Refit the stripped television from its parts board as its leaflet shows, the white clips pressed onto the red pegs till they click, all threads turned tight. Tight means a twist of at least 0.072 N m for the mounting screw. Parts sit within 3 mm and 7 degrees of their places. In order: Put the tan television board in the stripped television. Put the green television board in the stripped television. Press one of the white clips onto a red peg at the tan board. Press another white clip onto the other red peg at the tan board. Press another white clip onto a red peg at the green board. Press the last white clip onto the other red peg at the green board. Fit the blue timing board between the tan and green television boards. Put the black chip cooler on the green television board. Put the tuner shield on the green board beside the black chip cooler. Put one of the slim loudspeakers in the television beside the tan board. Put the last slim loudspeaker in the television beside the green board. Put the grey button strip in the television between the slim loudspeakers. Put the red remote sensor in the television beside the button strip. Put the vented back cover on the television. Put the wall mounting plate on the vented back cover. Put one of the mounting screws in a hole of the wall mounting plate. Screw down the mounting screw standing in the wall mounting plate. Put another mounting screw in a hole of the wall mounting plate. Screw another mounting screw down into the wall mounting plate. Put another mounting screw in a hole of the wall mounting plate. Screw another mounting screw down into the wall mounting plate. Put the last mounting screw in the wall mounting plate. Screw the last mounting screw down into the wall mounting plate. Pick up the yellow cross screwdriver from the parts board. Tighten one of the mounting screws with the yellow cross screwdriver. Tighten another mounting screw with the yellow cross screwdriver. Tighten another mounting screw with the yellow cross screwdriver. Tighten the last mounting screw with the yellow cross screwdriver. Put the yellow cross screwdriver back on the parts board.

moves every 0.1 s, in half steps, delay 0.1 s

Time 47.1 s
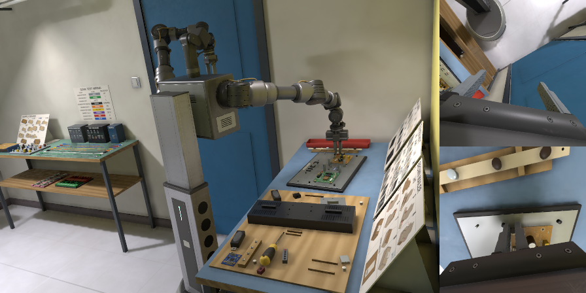C517 R635679711501600501590500457011e598582669 L479561796500600500468500595110e415491785

L498500499
hold
R501500498500500500510
R501500498500500500509
hold
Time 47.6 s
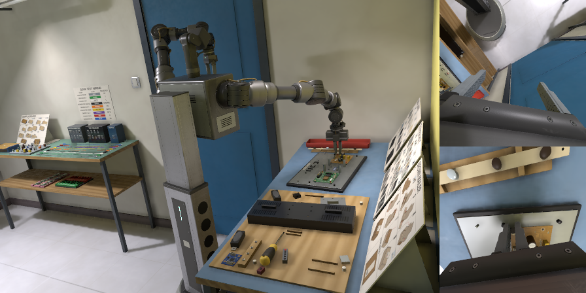C517 R635679711501600501590500457011e598582669 L478561796500600500468500595110e415491785

hold
hold
hold
R495492502
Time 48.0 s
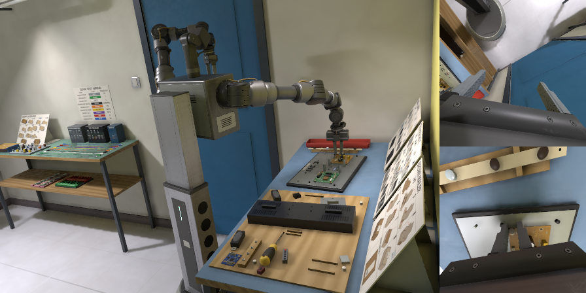C517 R636678710501600501590499457019e598582669 L479561796500600500468500595110e415491785

R495484502 L498500499
R497478501
R499482497
R499488497
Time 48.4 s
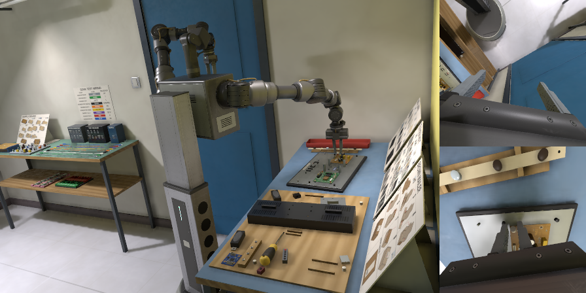C517 R635676711501600501590499457020e599580668 L478561796500600500468500595110e415491785

hold
R500500500 L502500501
R500500500500500500480
L500500500
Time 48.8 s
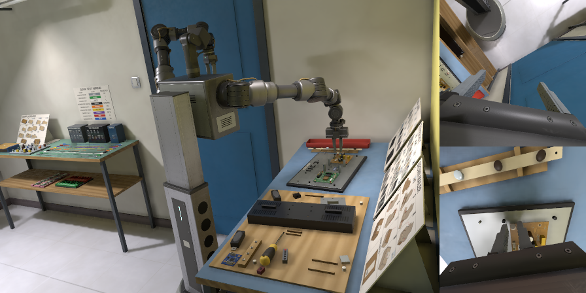C517 R635674710501600501590500457020e599579667 L478561796500600500468500595110e415491785

hold
R500500500
hold
hold
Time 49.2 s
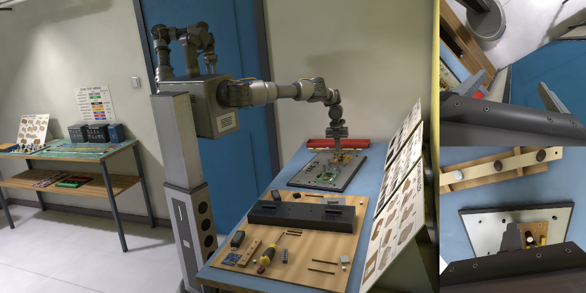C517 R635674710501600501590499457000e599579667 L478561796500600500468500595110e415491785

hold
R500504500
R500510500
R500514500
R498518499
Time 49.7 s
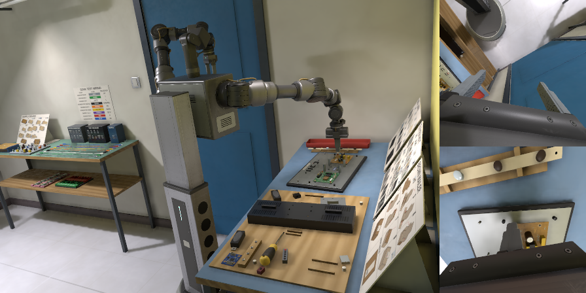C517 R635675711501600501590499457000e599579667 L478561796500600500468500595110e415491785

R498522499
R498526499
R498530499
R502504501
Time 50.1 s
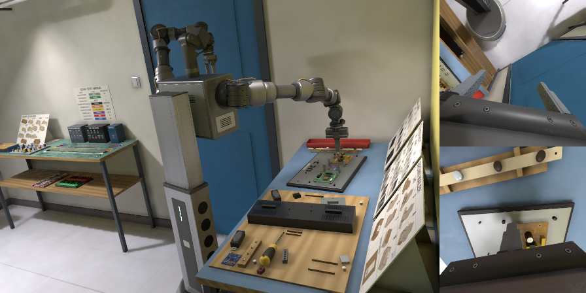C517 R635675711502600501590499457000e599579668 L478561796500600500468500595110e415491785

hold
hold
R501504498
hold
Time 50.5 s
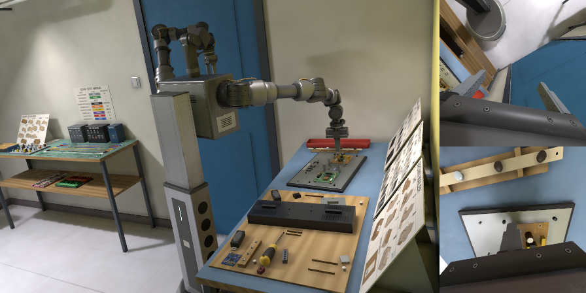C517 R635675711501600500590500457000e599579668 L478561796500600500468500595110e415491785

hold
hold
R498506499
R498508499
hold
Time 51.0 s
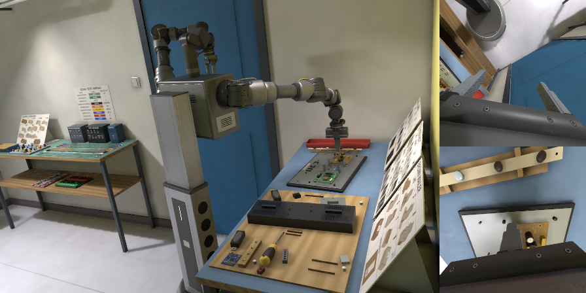C517 R635675711501600501590499457000e599579668 L478561796500600500468500595110e415491785

hold
R498510499
R499516497
R499520497
R499524497
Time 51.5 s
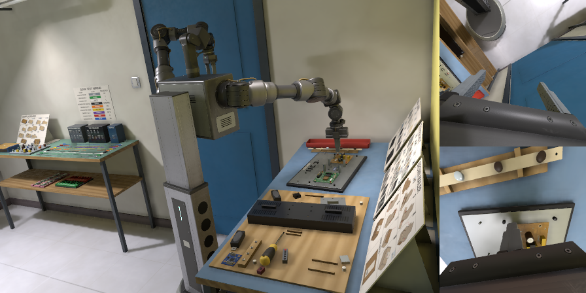C517 R635675711501600501590499457000e599579668 L478561796500600500468500595110e415491785

R499530497
R499534497
R499538497
R499544497
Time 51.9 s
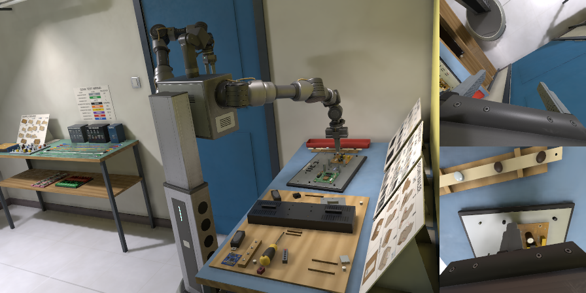C517 R635675711502600501590499457000e599580668 L477560796500600500468500595110e415491785

R499546497
R506506501499500502500
hold
R507508503
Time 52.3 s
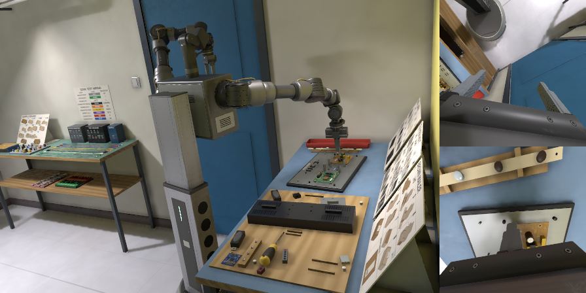C517 R635674711501600500590499457000e598580669 L478561796500600500468500595110e415491785

hold
hold
hold
hold
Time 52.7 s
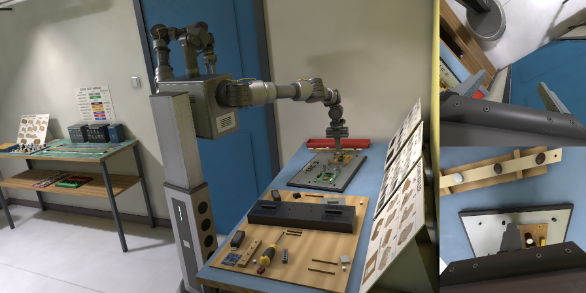C517 R636675711501600500590499457000e598580669 L478560796500600500468500595110e415491785

R502510501
hold
hold
R503508499
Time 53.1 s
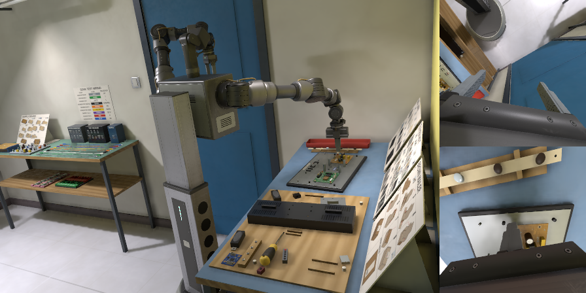C517 R636675711501600500590499457000e598580669 L478561796500600500468500595110e415491785

hold
R501506498
R500506496
hold
R499506493
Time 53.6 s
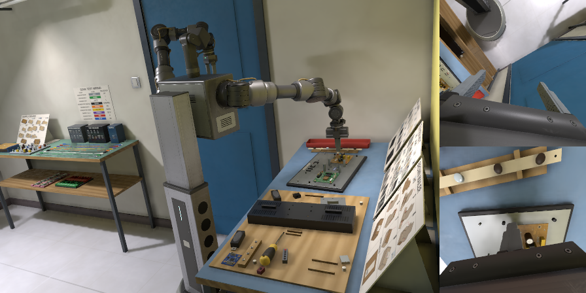C517 R636675711501600501590499457000e599579669 L478561796500600500468500595110e415491785

R498506490
R498508490
R499508493
R498508495500500500500
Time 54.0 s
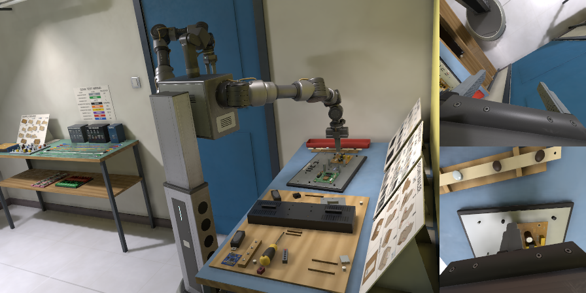C517 R635675710501600501590499457000e599579667 L478561796500600500468500595110e415491785

R498510495
R498510495
hold
hold
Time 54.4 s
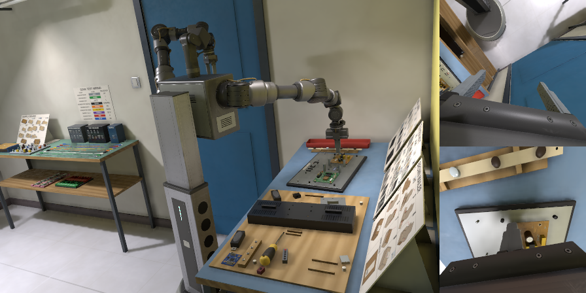C517 R635676709501600501590499457000e600579665 L478561796500600500468500595110e415491785

hold
R501504498
R501508498
R501512498
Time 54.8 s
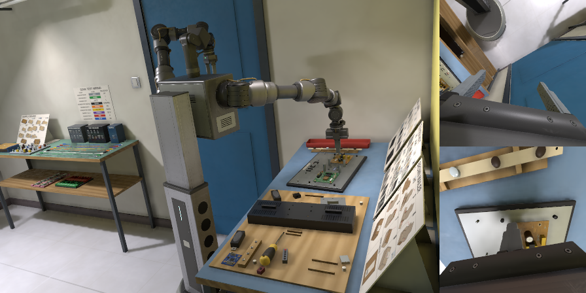C517 R635676709501600501590499457000e600580665 L478561796500600500468500595110e415491785

R501518498
R501522498
R501526498
R501528498
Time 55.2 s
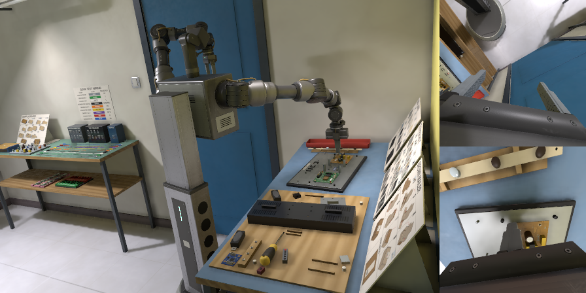C517 R635676709502600501590499457000e600580666 L477561796500600500468500595110e415491785

R503504499
hold
hold
hold
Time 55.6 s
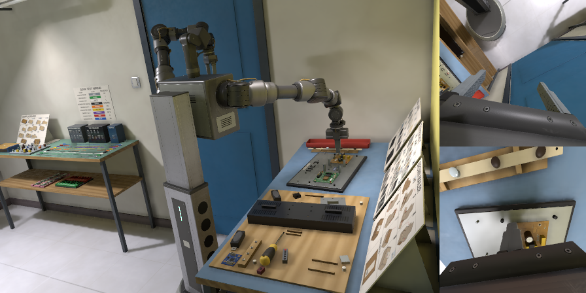C517 R635676709501600500590499457000e600580666 L478561796500600500468500595110e415491785

hold
hold
hold
hold
R499484497
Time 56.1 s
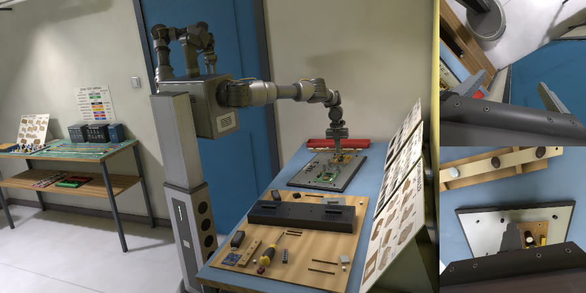C517 R635676709501600501590499457000e600580666 L478561796500600500468500595110e415491785

R499462493
R497436471500504500500
R491428440500508500510
R487448403500512500508
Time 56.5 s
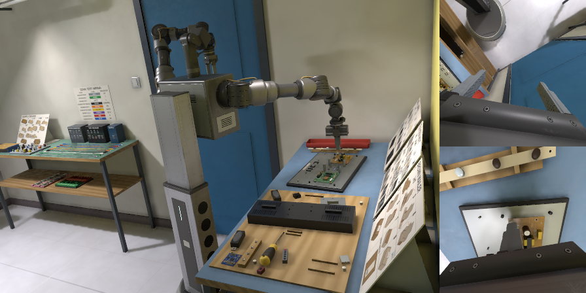C517 R635669707501600500590499456000e602575660 L479561796500600500468500595110e415491785

R484478380502514501509
R485498367499516502500
R484502369499516502506
R484500369499516502500
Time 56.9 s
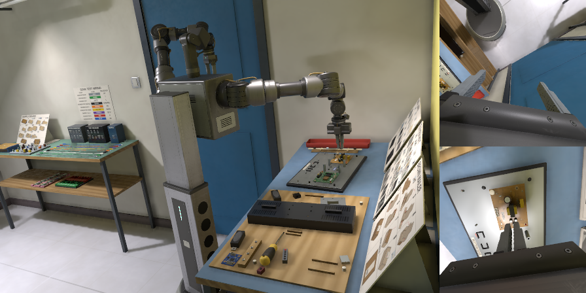C517 R631662685502600501585499448007e606570634 L478561796500600500468500595110e415491785

R481500370499514502503
R479498370499516502500
R481500370499516502504
R483500371500516500500
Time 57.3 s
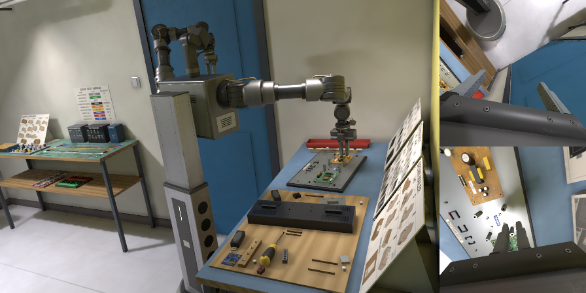C517 R627662658501600500579499439015e602569608 L478561796500600500468500595110e415491785

R482502369499516502503
R481500370499516502500
R482500369499516502504
R483500371500514500500
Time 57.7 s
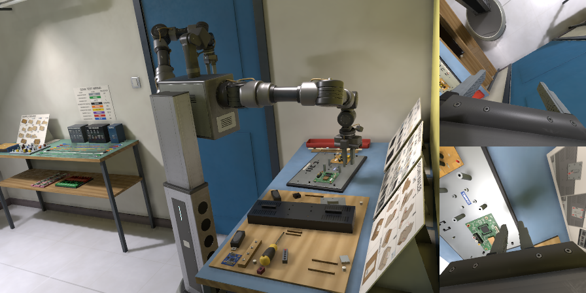C517 R624663634501600500572500431022e592569585 L478561796500600500468500595110e415491785

R483500371500514500503
R483500371500516500500
R483500371500516500503e432500434
R483502371500516500500e432504441
